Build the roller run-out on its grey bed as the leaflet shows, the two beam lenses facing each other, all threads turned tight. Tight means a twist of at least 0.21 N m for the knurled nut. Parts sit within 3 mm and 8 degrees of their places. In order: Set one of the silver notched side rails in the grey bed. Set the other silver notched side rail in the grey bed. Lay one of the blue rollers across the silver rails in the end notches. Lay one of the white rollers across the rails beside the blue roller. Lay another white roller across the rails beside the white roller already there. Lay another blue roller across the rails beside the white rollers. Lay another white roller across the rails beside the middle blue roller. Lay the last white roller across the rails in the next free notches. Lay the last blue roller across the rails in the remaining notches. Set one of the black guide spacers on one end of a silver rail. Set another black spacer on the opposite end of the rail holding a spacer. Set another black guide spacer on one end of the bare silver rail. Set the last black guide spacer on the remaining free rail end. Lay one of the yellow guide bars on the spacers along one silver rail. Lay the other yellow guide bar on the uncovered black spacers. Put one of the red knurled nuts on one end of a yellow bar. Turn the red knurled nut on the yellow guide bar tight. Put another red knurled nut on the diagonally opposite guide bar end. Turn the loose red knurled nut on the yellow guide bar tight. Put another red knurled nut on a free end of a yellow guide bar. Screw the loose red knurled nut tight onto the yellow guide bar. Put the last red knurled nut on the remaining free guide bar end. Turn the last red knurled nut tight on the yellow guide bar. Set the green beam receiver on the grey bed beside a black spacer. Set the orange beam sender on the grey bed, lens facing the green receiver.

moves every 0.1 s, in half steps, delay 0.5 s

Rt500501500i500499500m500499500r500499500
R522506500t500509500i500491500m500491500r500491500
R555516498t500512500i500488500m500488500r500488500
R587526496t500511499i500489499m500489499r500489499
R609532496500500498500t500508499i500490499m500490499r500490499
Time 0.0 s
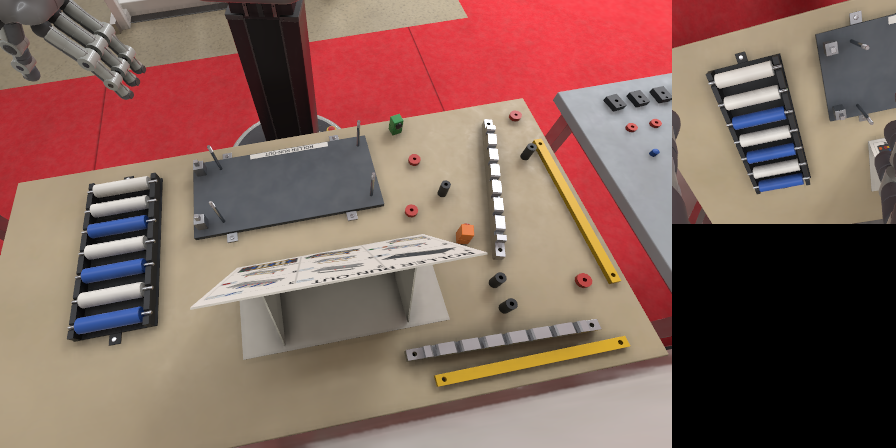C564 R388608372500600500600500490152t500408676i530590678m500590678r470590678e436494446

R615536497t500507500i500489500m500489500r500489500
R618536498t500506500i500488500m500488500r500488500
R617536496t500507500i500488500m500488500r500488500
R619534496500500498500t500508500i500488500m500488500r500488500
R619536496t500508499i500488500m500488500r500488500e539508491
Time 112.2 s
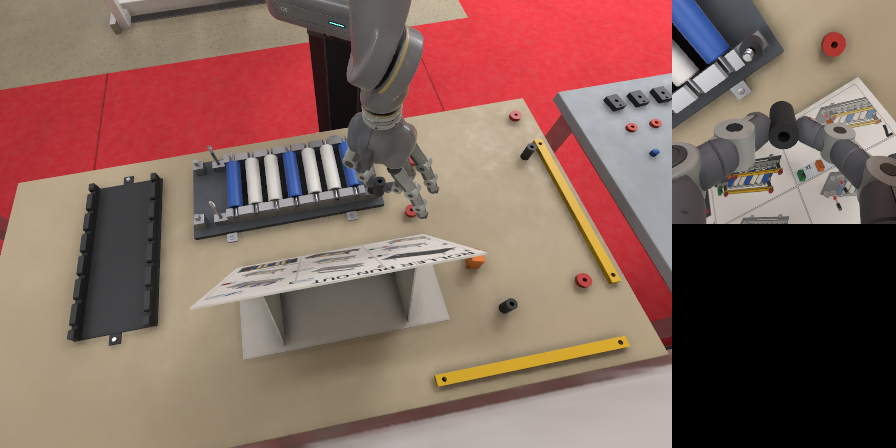C564 R515651345506600497590493457015t500479675i530598676m500517677r470597675e502503404

R379486492
R381486486
R381488482e462512487
R380490477e461516481
R384496475e455522475
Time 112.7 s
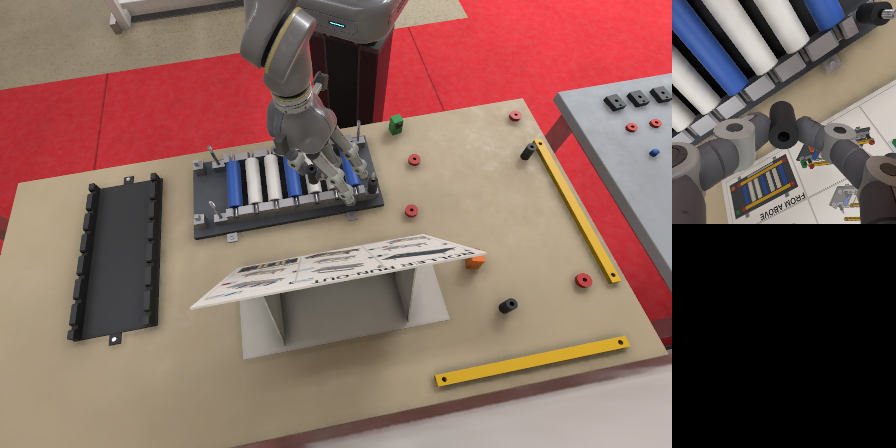C564 R482647349506600497590493457015t500479675i530596676m500517677r470595676e486499409

R384508475
R405524479
R440540484
R473538493
R492518498
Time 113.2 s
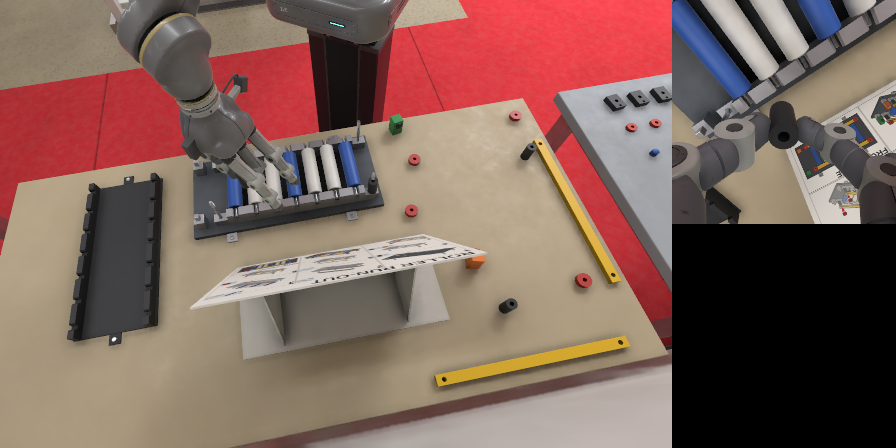C564 R448644344506600497590493457015t500479675i530595677m500517677r470595676e474502407

hold
hold
hold
R503508501
R504514502499500503500
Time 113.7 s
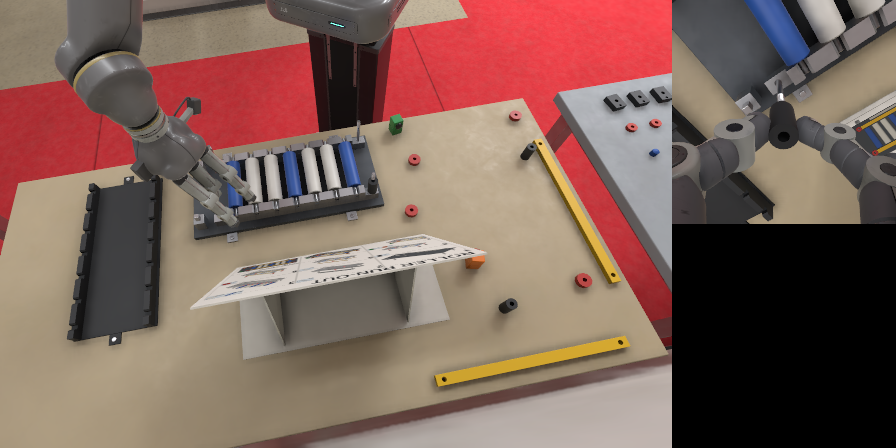C564 R430652340506600498590494457015t500479675i530595677m500517677r470595676e462510399

R504516502
R503512501
R500510500
R500508500
R500504500
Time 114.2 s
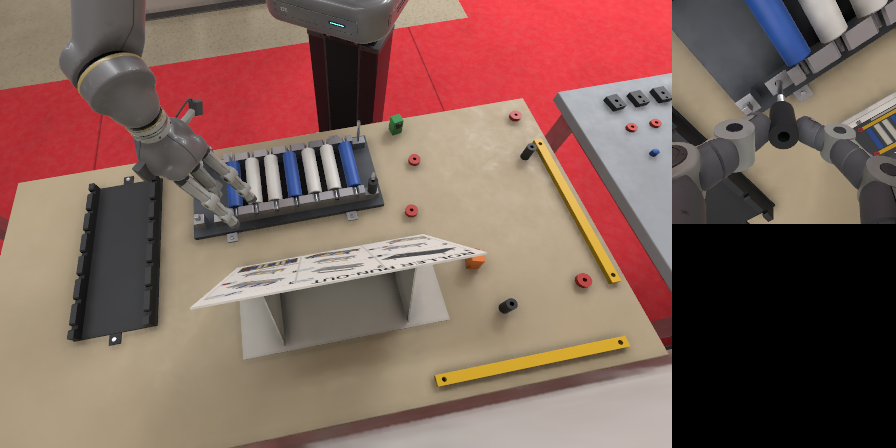C564 R430653340505600497590494457015t500479675i530595677m500517677r470595676e462510398

hold
R500500500
hold
R500504500
R500522500
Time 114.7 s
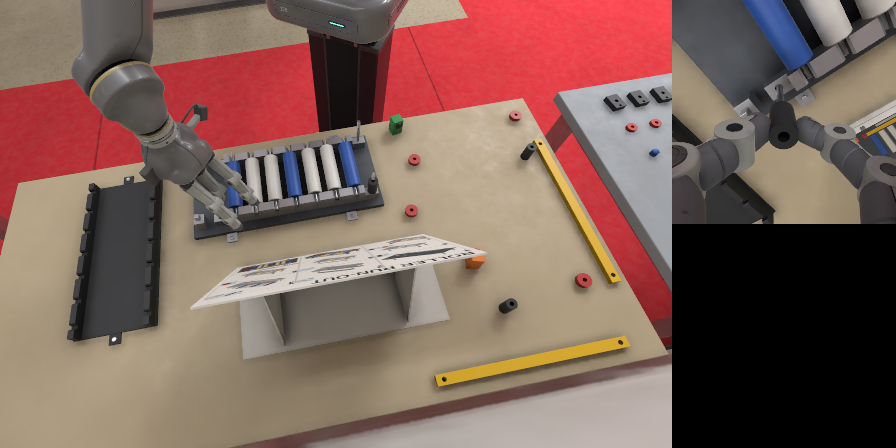C564 R431656340504600497590495457015t500479675i530595677m500517677r470595676e462512397

R500542500
R500554500
R500554500
R500546500
R500536500
R500520500
hold
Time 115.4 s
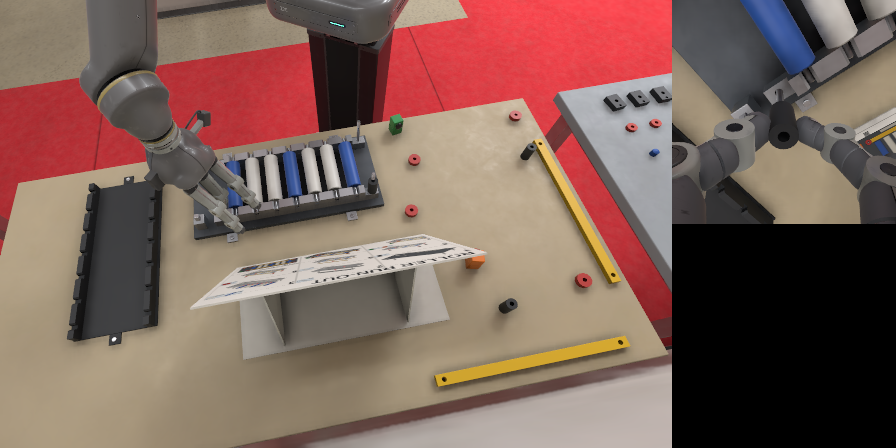C564 R430662340504600497590495457015t500479675i530595677m500517677r470595676e459516392

hold
Rt500512495m500483493
R500504500t500504499m500494498
R500502500t500499500m500501500
R500500500t500498500m500502500
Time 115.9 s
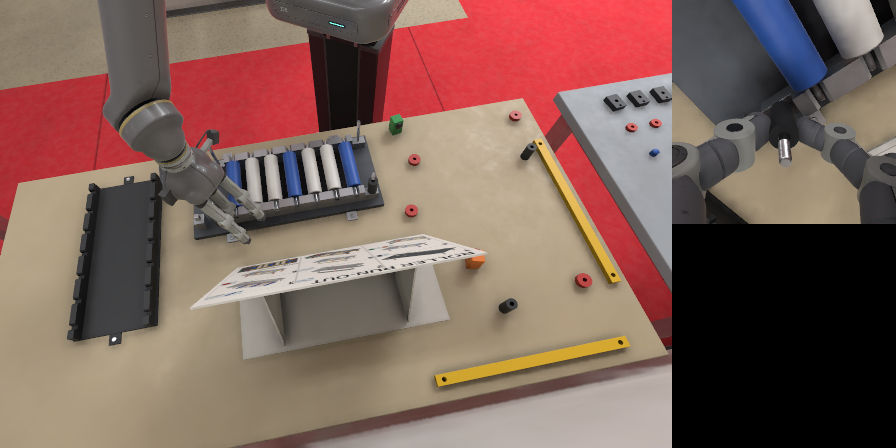C564 R430672340505600497590495457014t500480675i530595677m500517677r470595676e457521389

R500498500t500496500m500502500
R500490500t500496500m500503500
R501464502t500491500i500515492m500509500r500514492e519478512
R505436501t500493501i500519490r500520489
R525414504500502500500i500518489m500506501r500520488
R548410507i500513491r500517488
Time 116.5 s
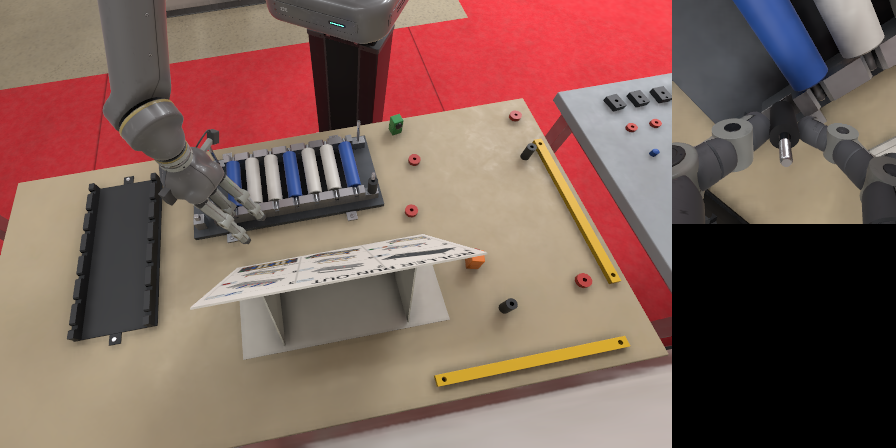C564 R430672340504600497590495457019t500478675i530595677m500520677r470595676e456521389

R579424512502502499500i500510492r500511491
R605446513502504499500t500499500i500509492r500507494
R618466512r500504497
R623478512502502499500
R624486511502502499500i500503497
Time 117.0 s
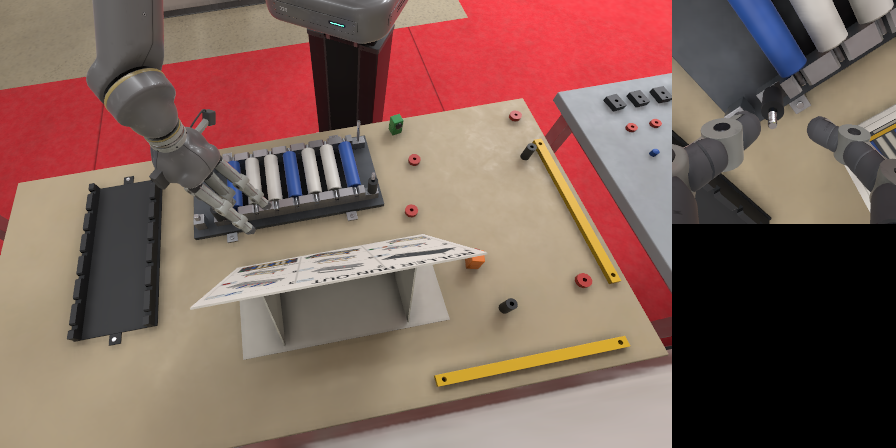C564 R434656341504600497590495456036t500470676i530613666m500529678r470614665e462512395

R624492506502502499500
R626494501502502499500i500506495
R624494495
R625494487499502498500i500507493e552502502
R623494481499504498500i500503497
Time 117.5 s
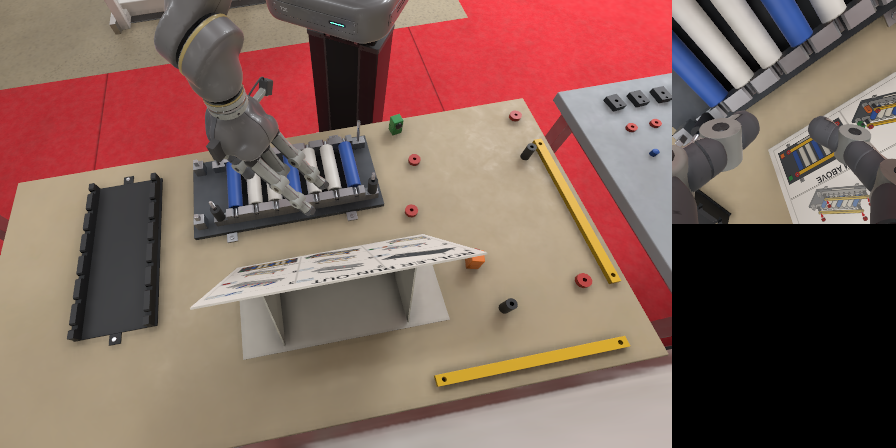C564 R464645344504600497589495454037t500469676i530619662m500529678r470625657e479501407

R621494473i500502498
R617494466
R615496459499502498500i500504496
R613494452
R610494443499502498500
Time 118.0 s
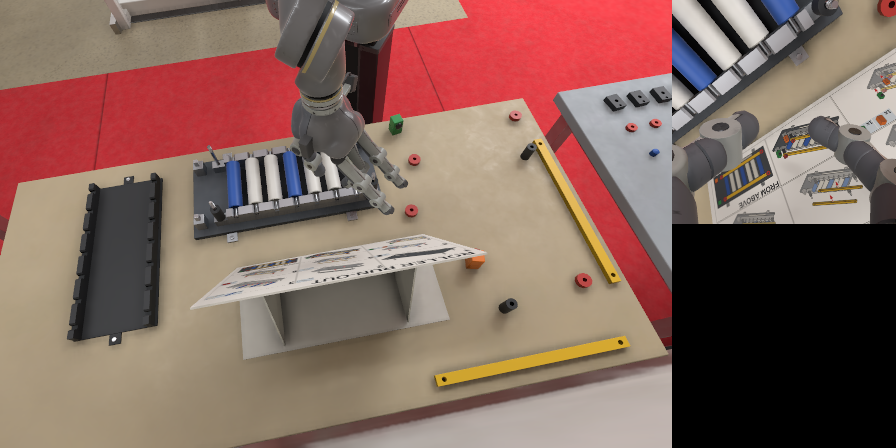C564 R499643343504600497588495452037t500469676i530623659m500529678r470625657e493499410

R606496436i500504496e555540463
R603498431499502498500e557546460
R601500427499504498500
R596508423
R593516421499502498500
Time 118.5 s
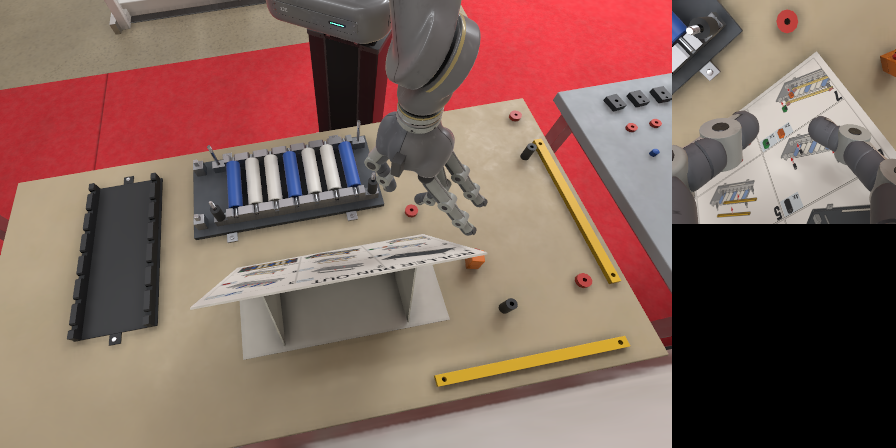C564 R532641332504600497586495450037t500469676i530622660m500529678r470625657e506504404

R590526420
R584538421499502498500
R573558430
R560576440496502498500
R540584458496502498500
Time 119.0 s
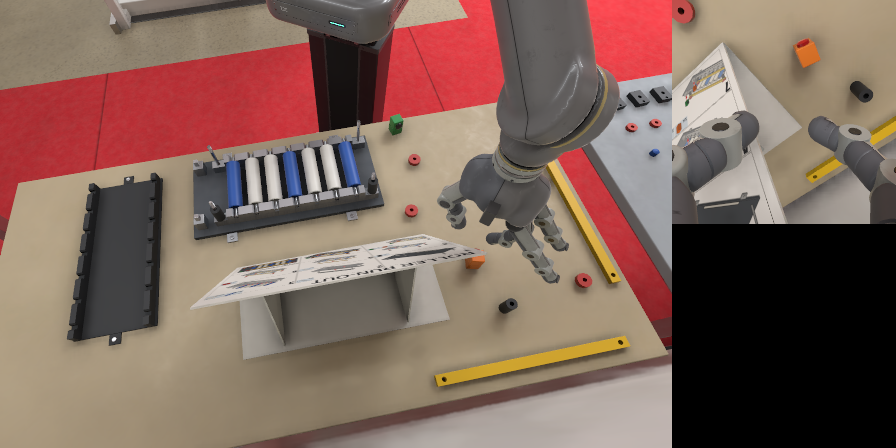C564 R560642311504600497585495448037t500469676i530622660m500529678r470625657e522518392

R519580477
R505550488
hold
hold
hold
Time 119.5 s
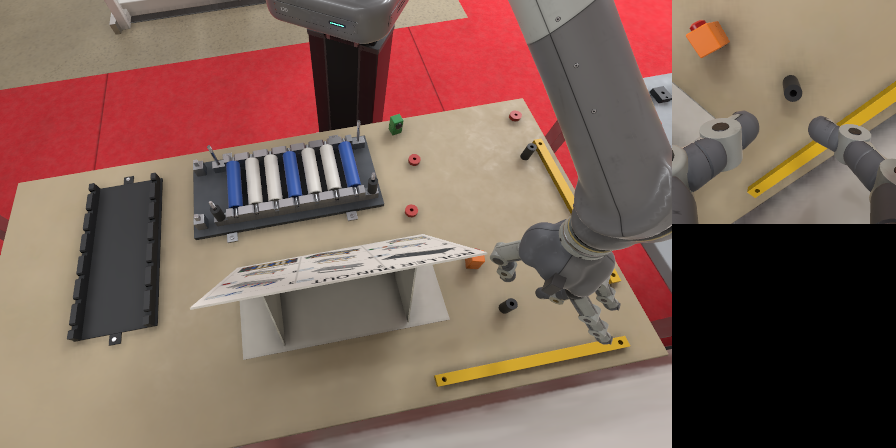C564 R580657293504600498584495446037t500469676i530622660m500529678r470625657e534548377

hold
hold
R498500501
hold
R498500501
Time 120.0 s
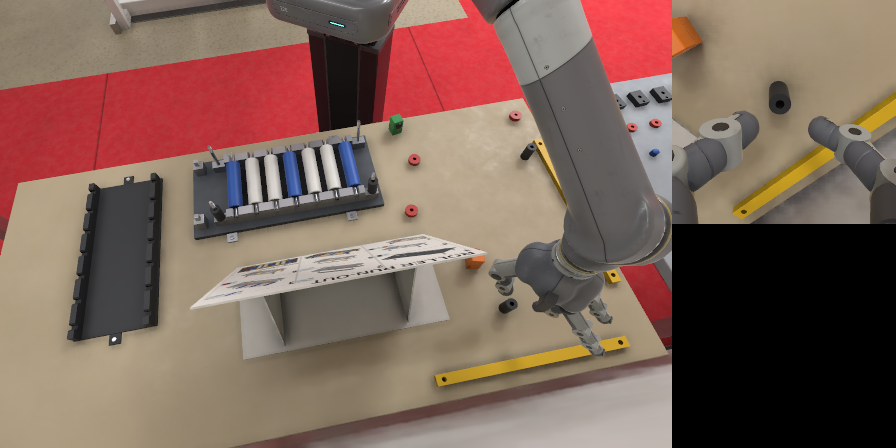C564 R582666291505600497584494446037t500469676i530622660m500529678r470625657e536559374

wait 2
R498518501
R498538501
R498546501
R500544500
R498540501
R500532500
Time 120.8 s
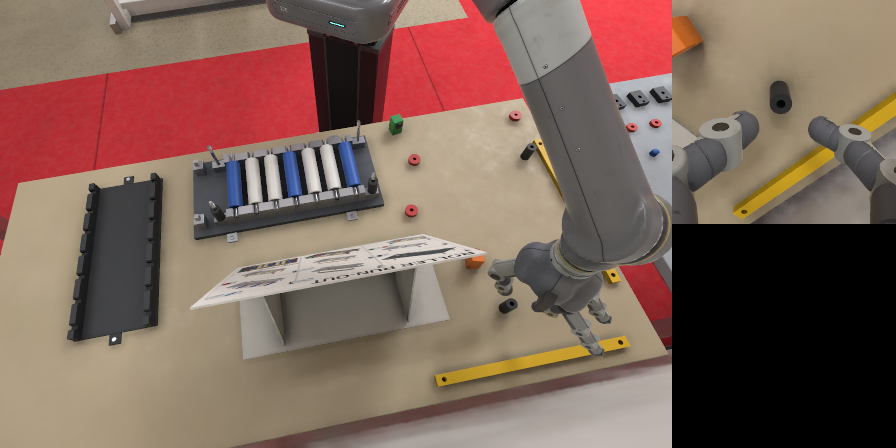C564 R582666291505600497584494446037t500469676i530622660m500529678r470625657e536558374

R500518500
R500506500
hold
hold
Rt500508500i500503497m500491500
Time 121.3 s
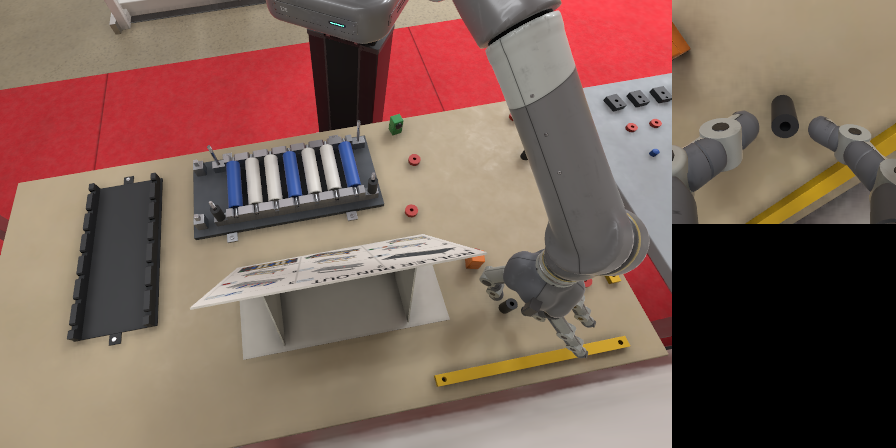C564 R581677291505600497584494446037t500469676i530622660m500529678r470625657e536565372

Rt500512500m500488500
Rt500506500m500496500
Rt500507498i500502498m500490497r500499501
Rt500503500i500504497m500496500r500500499
Rt500505498i500503497m500492497r500499500
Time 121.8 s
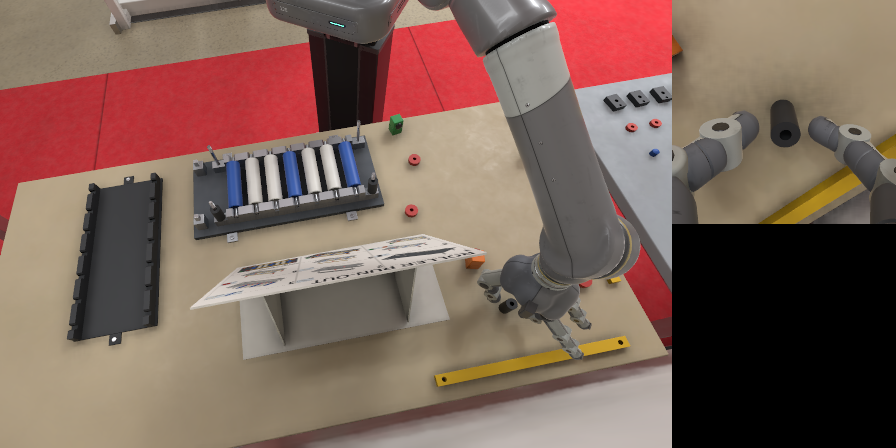C564 R582680291505600497584494446037t500469676i530622660m500529678r470625657e536567371

Rt500512496i500499500m500482493r500497503
Rt500518492i500493506m500473487r500495504
R498480504t500517493i500492506m500476489r500493505
R494448506t500516494i500492506r500492506
R485422518i500492506m500477490r500492506e497422523
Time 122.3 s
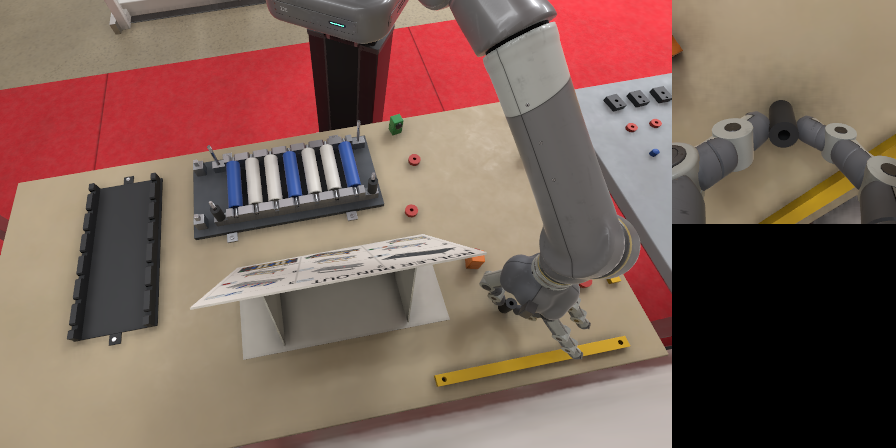C564 R582680291505600497584494446017t500478676i530622659m500519678r470623659e536567371

R469414539t500515494i500492505r500492505
R456418556t500514495i500492505m500478491r500494504
R445434569i500492505r500496502
R437450578i500492504r500495503
R430462587
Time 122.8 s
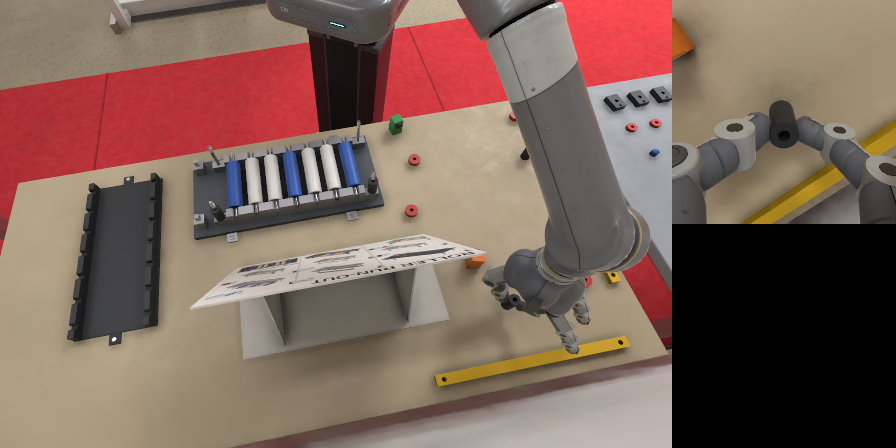C564 R581672292505600496584494446014t500480675i530613666m500517677r470613667e536562372

R422472592i500495502m500479491r500496502
R417480592t500513495i500495502m500480491
R416486591503502501500r500498501
R412490588503506501500r500497501
R409492586503510501500
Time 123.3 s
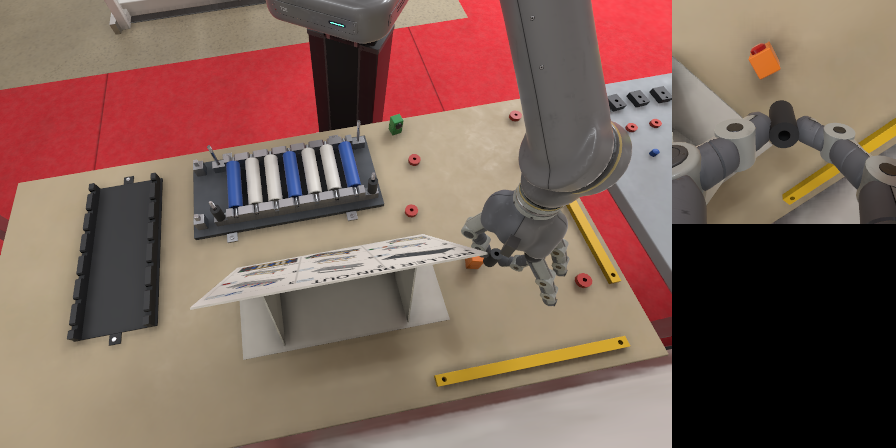C564 R567654309506600495584493446014t500480675i530601674m500517677r470604673e529531384

R407492582504520502500e466456552
R404494577504530502500r500497501e471462554
R401494572502534503500
R396492568501534502500
R393492562503534501500
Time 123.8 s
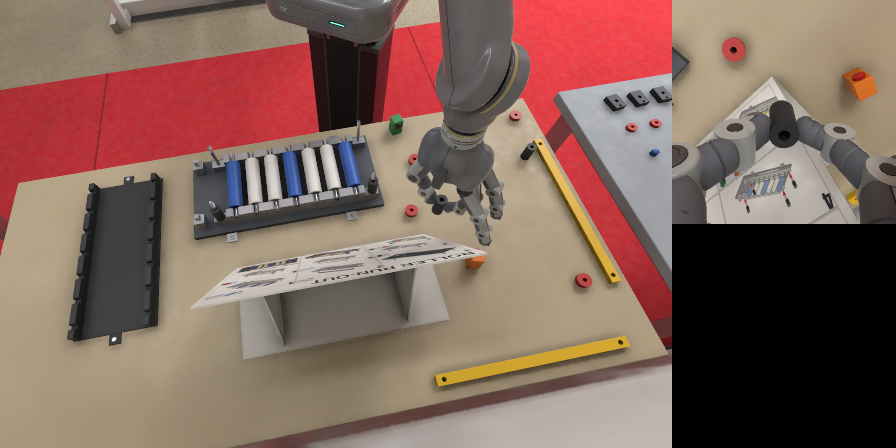C564 R543649334506600495582493443014t500480675i530595676m500517677r470599675e516510399

R390494557503534501500
R389494551503534501500
R386492546501532502500
R383492541502532503500
R381494535502534503500
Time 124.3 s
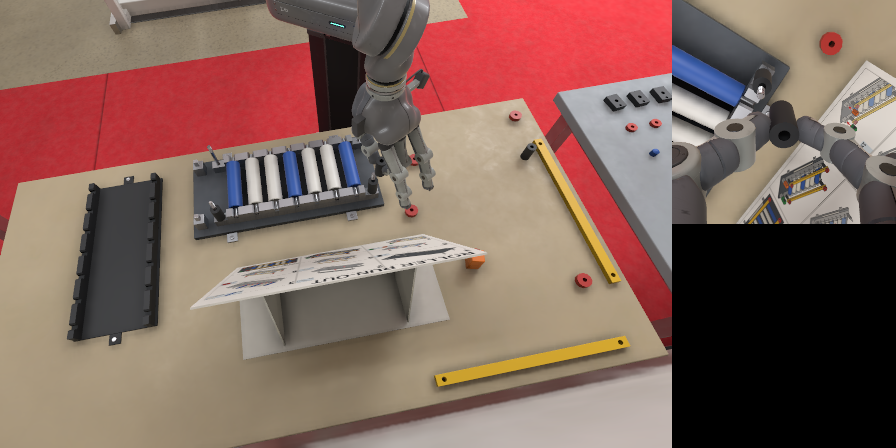C564 R516647355504600495563493422014t500480675i530595676m500517677r470595676e505499414

R380494528501534502500
R378494525501534502500
R377494523501534502500
R378494518501534502500
R376494514501532502500e474508476
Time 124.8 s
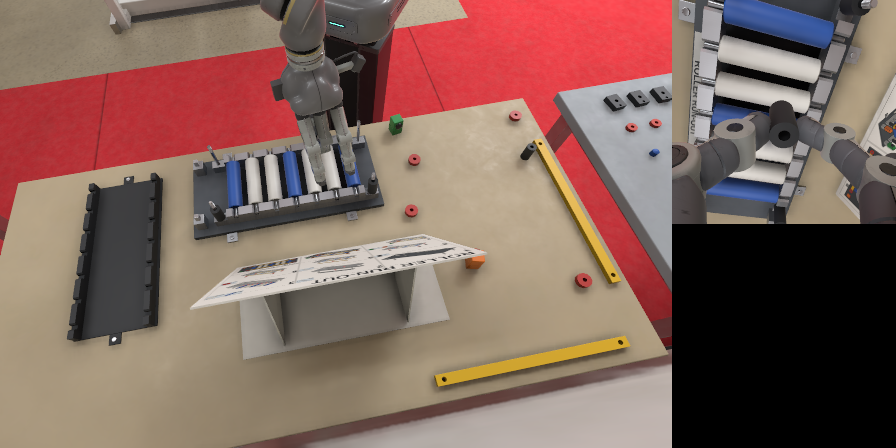C564 R484645368502600495535494406014t500480675i530595676m500517677r470595676e493493424

R377498512501532502500
R381510509499532503500
R390524511499532503500
R423538508499526503500
R457544502498518501500
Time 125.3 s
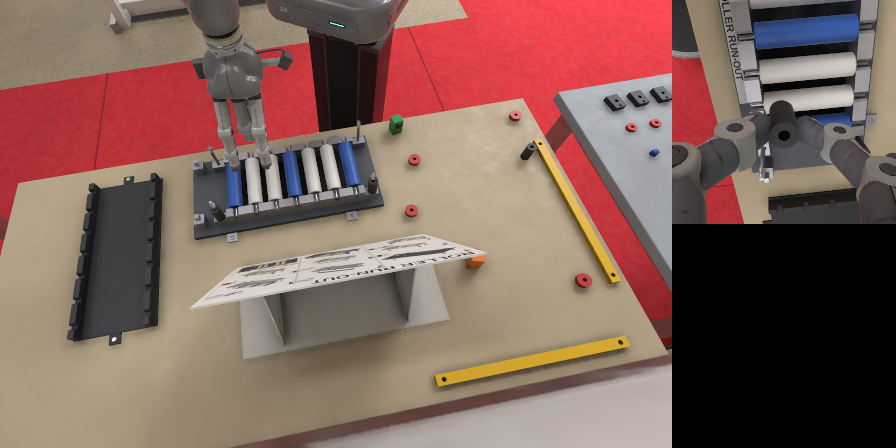C564 R451643375501600494503494400014t500480675i530595676m500517677r470595676e483493425

R484530500
R497508499499502503500
hold
hold
hold
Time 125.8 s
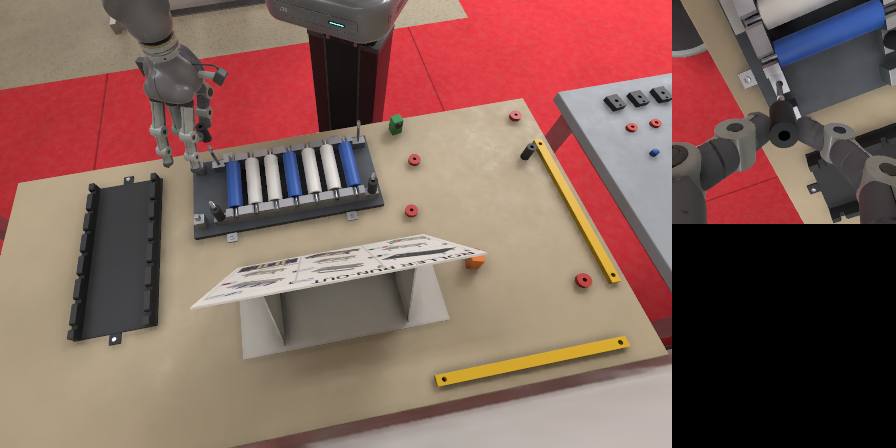C564 R424650377499600494475494403014t500480675i530595676m500517677r470595676e472498414

R500502500
R503506501
R503512501499500498500
R502514499
R499512498
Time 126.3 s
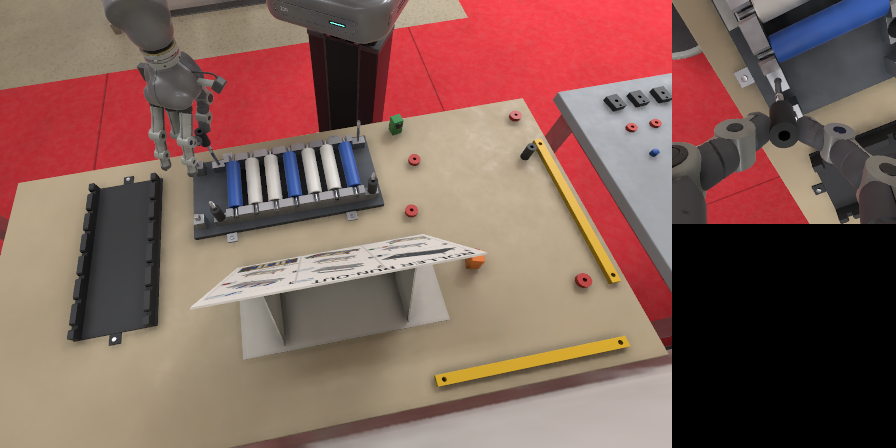C564 R423652377498600494473494404014t500480675i530595676m500517677r470595676e470500411

R500510500
R500508500
hold
hold
R500500500
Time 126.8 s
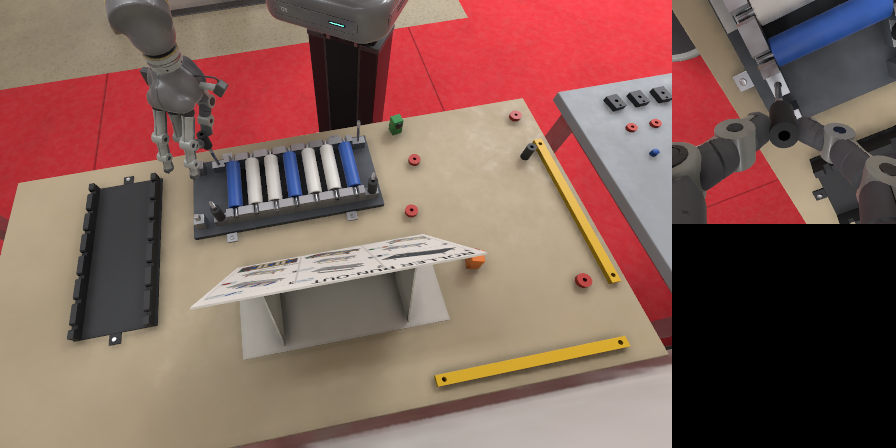C564 R423654377499600493473493404014t500480675i530595676m500517677r470595676e468501410

hold
R500504500
R500522500
R500542500
R500554500
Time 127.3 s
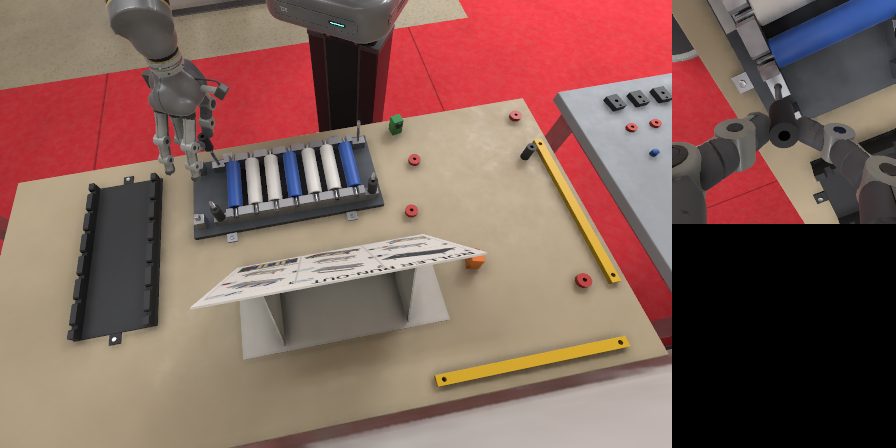C564 R423656377499600493473493404014t500480675i530595676m500517677r470595676e467502409

R500554500500500500500
R500546500
R500536500
R500518500
R500504500
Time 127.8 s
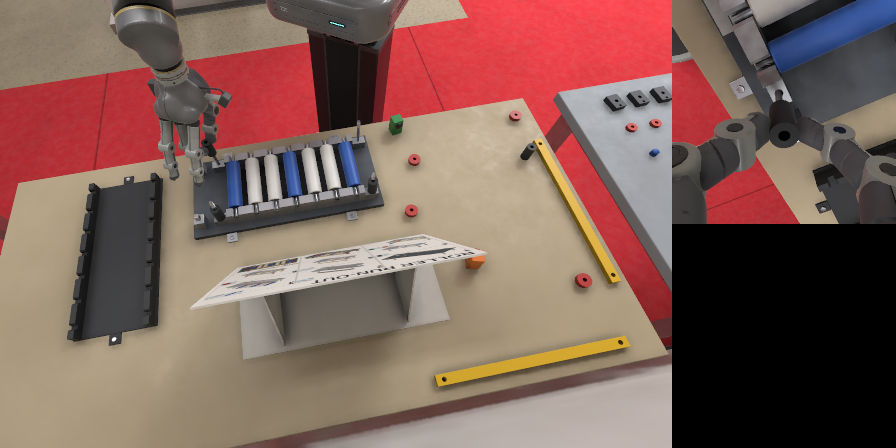C564 R423662377499600494472494404014t500480675i530595676m500517677r470595676e464505406

hold
Rt500514495m500478491
Rt500511496m500483493
R500504500t500504499m500494498
Rt500499500m500501500
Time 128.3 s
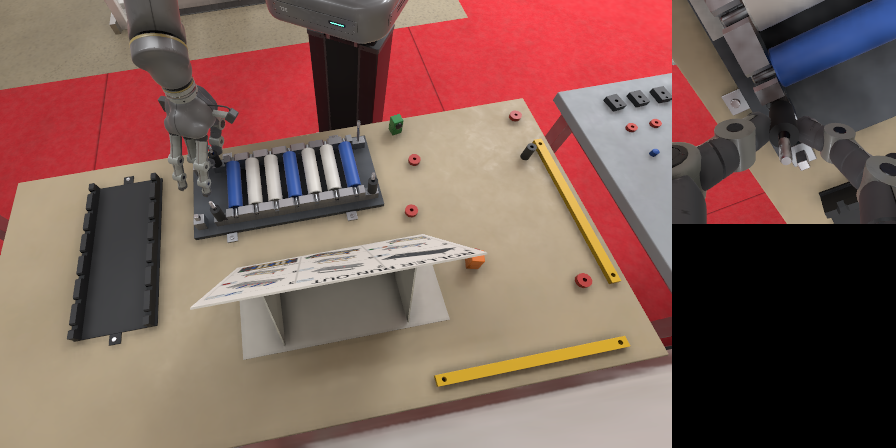C564 R423672377499600494473494404014t500480675i530595676m500517677r470595676e456511401

Rt500498500m500502500
R499500498t500497500m500503500
R498496501t500496500m500503500
R498488501t500490500i500514493m500509500r500514492
R500466500t500492500i500520489r500517491
R504446500i500520488m500506501r500517490
R521446500502496499500i500515489r500514490e556468521
R541458495502492499500i500511492r500513490e557472518
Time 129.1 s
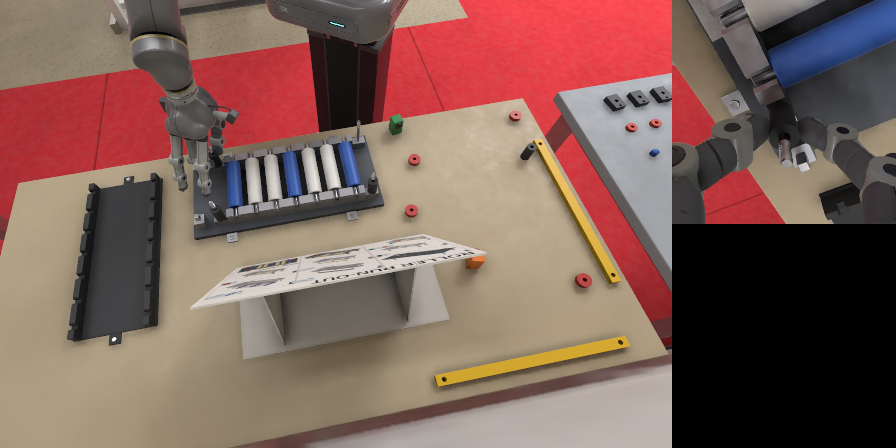C564 R423672377499600494473494404020t500477675i530595676m500520677r470595676e455511401

R570474489500488500500i500507494e556476516
R598488489501484502500e558480512
R612496486503484501500i500501499r500502498
R609500485502484499500i500504496
R591500489500486500500r500501499
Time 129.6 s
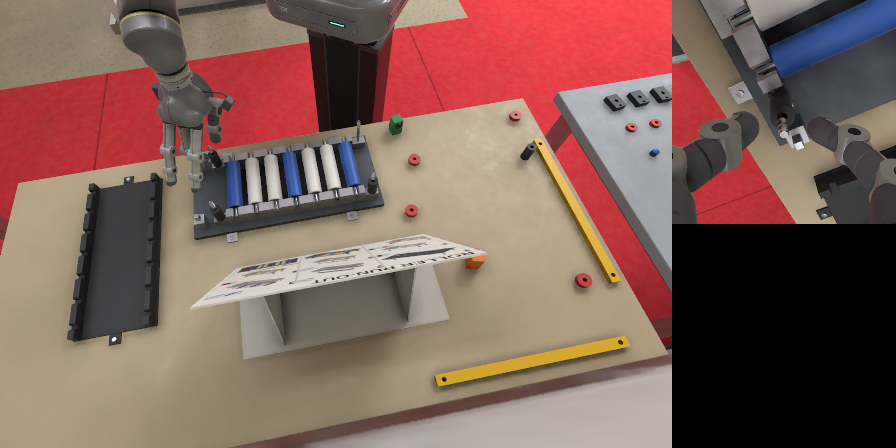C564 R425662377499600494474494404037t500469675i530617663m500529678r470614665e464505405

R568500493500490500500
R537500497
hold
hold
R498500501499500498500
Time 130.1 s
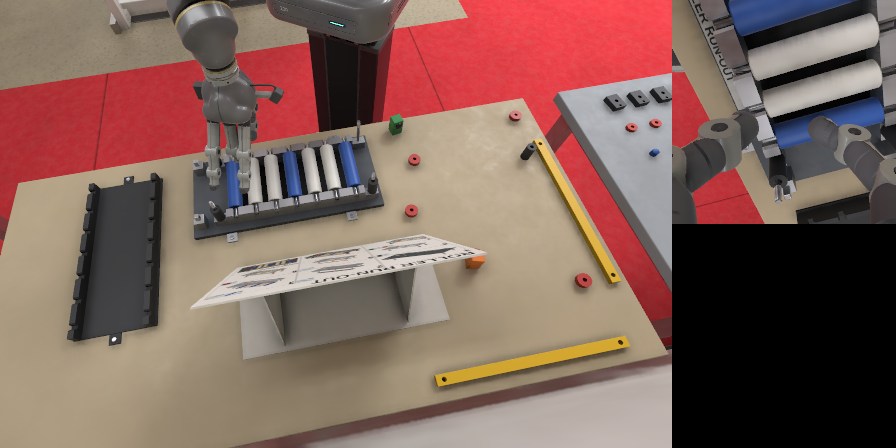C564 R450658374499600494487494401038t500468675i530622660m500529678r470624657e479500409

hold
hold
B499500501
B490500508
B476500520
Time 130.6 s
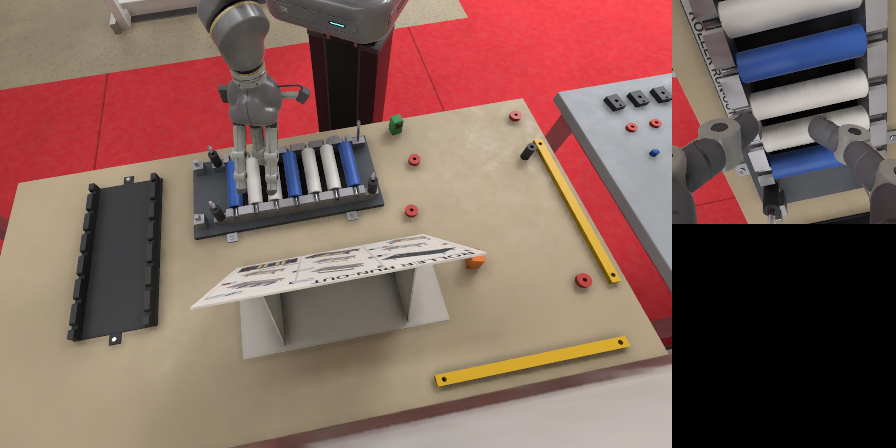C564 R459658373499600494492494401038t500468675i530622660m500529678r470625657e484499409

B462499531
R505496504 B454499537
B455499535
B464499528
B480500516
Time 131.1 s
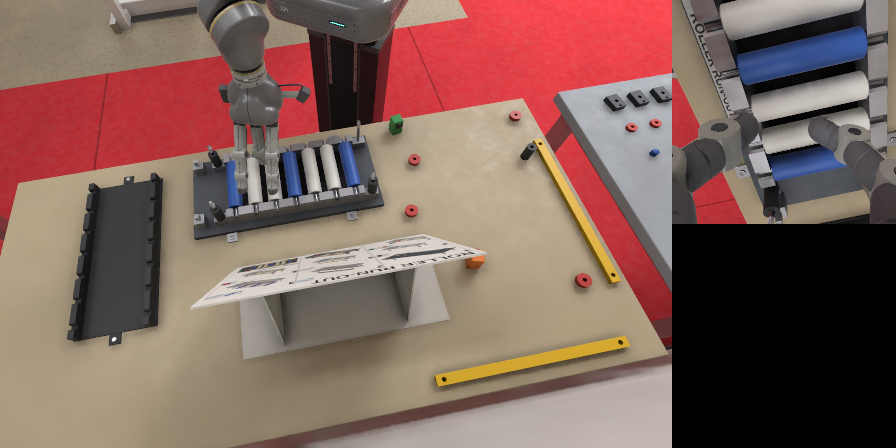C564 R461659373500600494493494400038t500468675i530622660m500529678r470625657e485499411

R497502497
hold
hold
hold
hold
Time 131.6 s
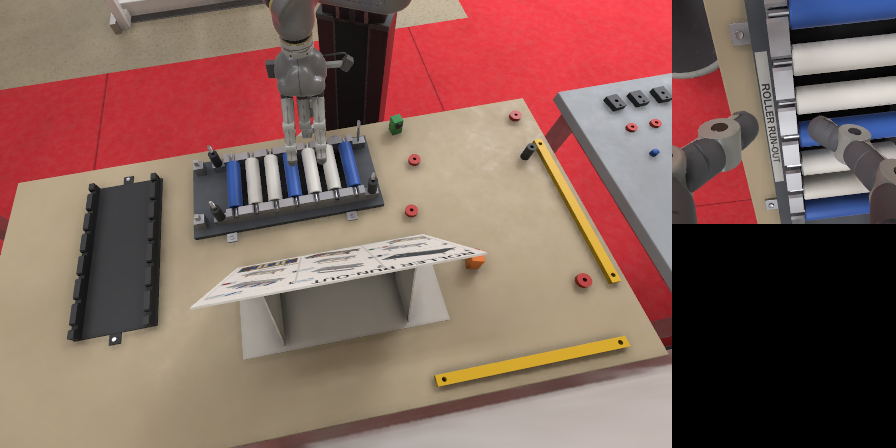C564 R482658391500600494505494400038t500468675i530622660m500529678r470625657e500499430

hold
hold
hold
R515474500500496500500
R534452499500492500500
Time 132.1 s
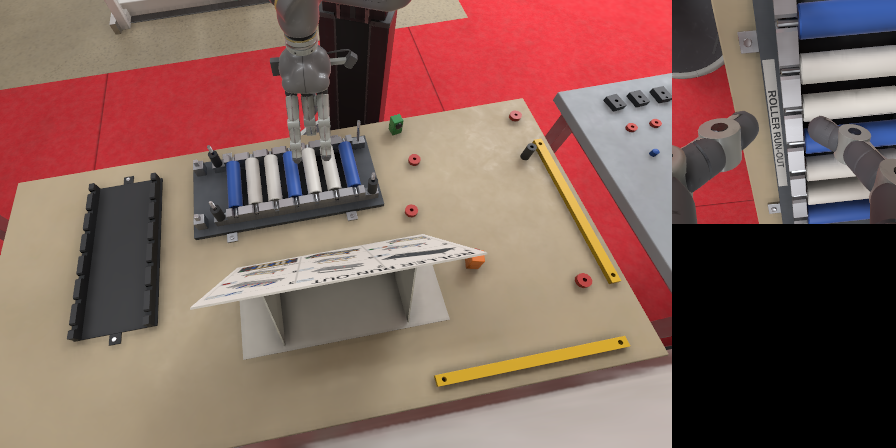C564 R482658392501600494506494400038t500468675i530622660m500529678r470625657e501499432

R570456497500488500500
R600476496500486500500
R615498492501486502500
R620510492500486500500
R621516496502484499500
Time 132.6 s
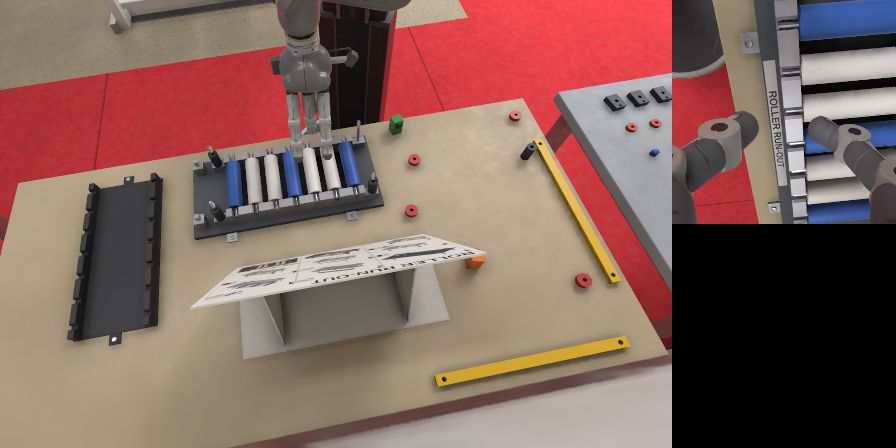C564 R483656392501600494507494400038t500468675i530622660m500529678r470625657e502498434

R621516494502484499500
R623516493499486498500
R621516494499486498500e561520495
R619518495499484498500e565524495
R621518494499484498500
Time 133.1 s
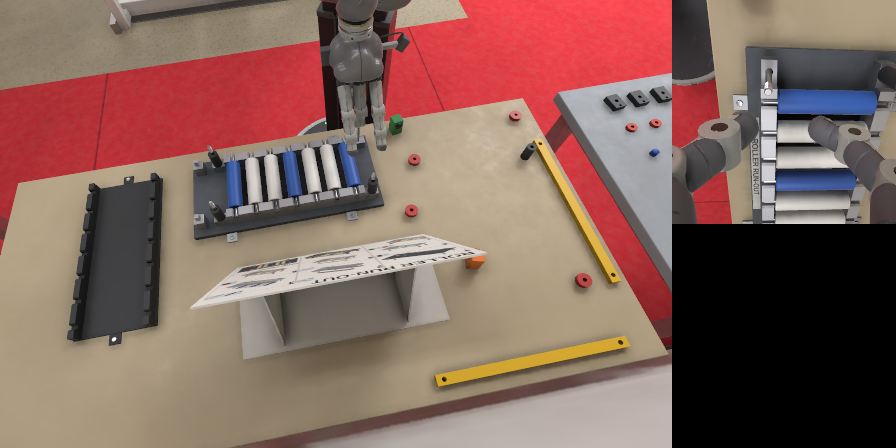C564 R510651390501600494519494402038t500468675i530622660m500529678r470625657e514496442

R621516494499484498500
R621516494499484498500
R621516494499486498500
R620516492499486498500
R621516494499484498500
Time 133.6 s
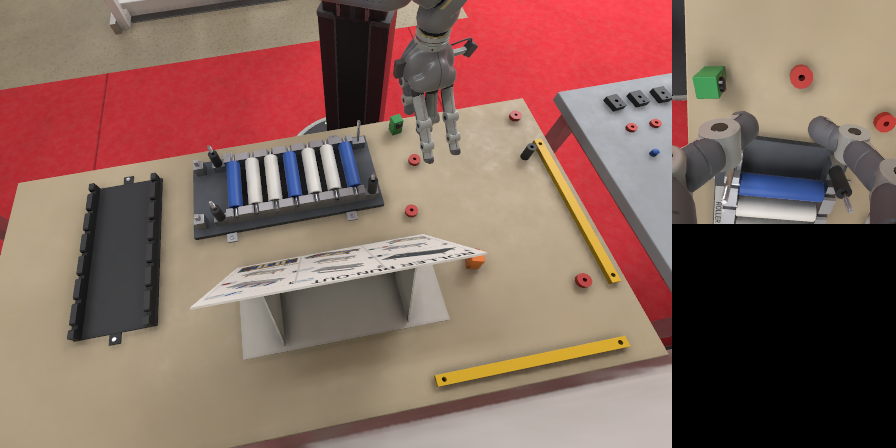C564 R544656389501600495534495406038t500468675i530622660m500529678r470625657e532501440

R619518495499484498500e559542502
R618516493499486498500e557546503
R612516493499486498500e552546500
R593512495499488498500e541540500
R570510497499490498500e530532499
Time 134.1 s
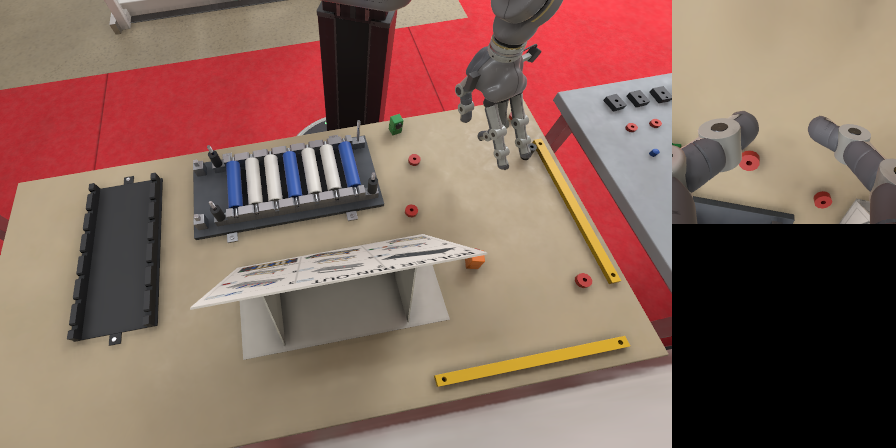C564 R577661387502600495547495412038t500468675i530622660m500529678r470625657e549510440

R538504498e514516498
R510500498e502502499
Re497498499
hold
R500502500499500498500
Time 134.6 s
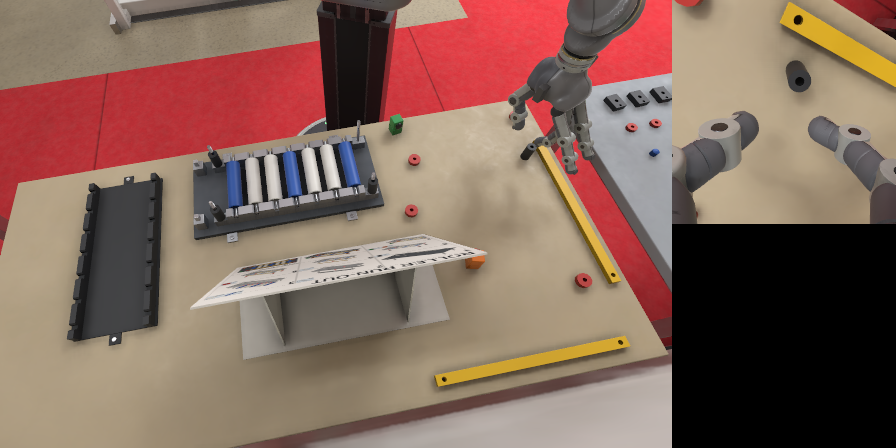C564 R609665385502600495558495419038t500468675i530622660m500529678r470625657e565523441

R498518501
R494534502
R497544503
R501544502
R500540500
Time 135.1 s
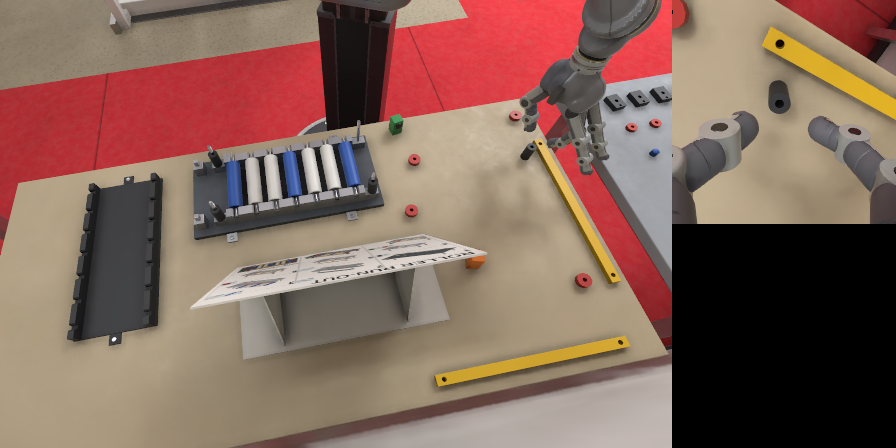C564 R613666385503600495560494420038t500468675i530622660m500529678r470625657e567525440

R497532499
R498518501
hold
hold
hold
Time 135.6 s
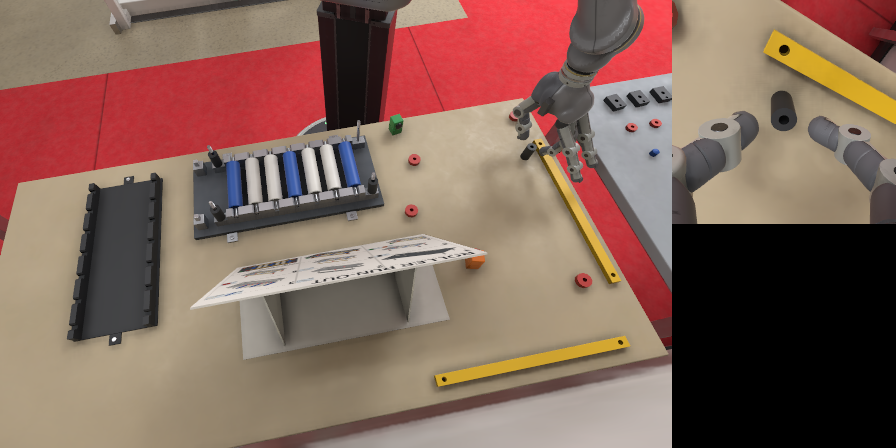C564 R613675386503600495560494420038t500468675i530622660m500529678r470625657e569530438

Rt500507501i500503497m500491500
Rt500511501m500487500
Rt500511500
Rt500506500
Rt500501499m500498499
